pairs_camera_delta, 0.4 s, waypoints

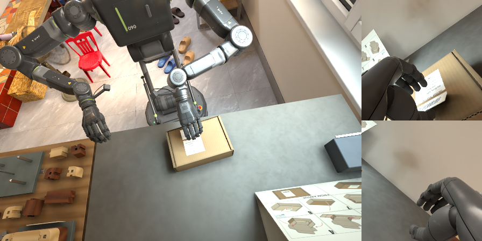R -302 63 786, 43 85 32, 22 25 -94, 35, tips 15 22 124, 21 72 125, 4 72 125, -13 72 121, -28 74 109. L 35 52 772, 25 73 63, -17 -61 77, 39, tips 15 -15 123, 21 -69 125, 4 -69 126, -12 -69 121, -28 -72 109. Base. Camera 802, -17 -46 -87

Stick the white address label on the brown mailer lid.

R: position x=+0 y=+0 z=+0 rotation rx=-0.3 ry=+0.2 rz=+0.0 grip=+1 thumb thumb_x=+0 thumb_y=+0 thumb_z=+0 index index_x=+0 index_y=+1 index_z=+1 middle middle_x=+0 middle_y=+0 middle_z=+0 ring ring_x=+0 ring_y=+0 ring_z=+0 little little_x=+0 little_y=+0 little_z=+0 | L: position x=+1 y=+4 z=+3 rotation rx=+14.7 ry=-4.3 rz=-0.7 grip=-3 thumb thumb_x=+0 thumb_y=-4 thumb_z=+1 index index_x=+0 index_y=+0 index_z=+1 middle middle_x=+0 middle_y=+1 middle_z=+0 ring ring_x=+0 ring_y=-1 ring_z=+0 little little_x=+0 little_y=+0 little_z=+0 | base forward=+0 left=+0 turn_left=+0.0
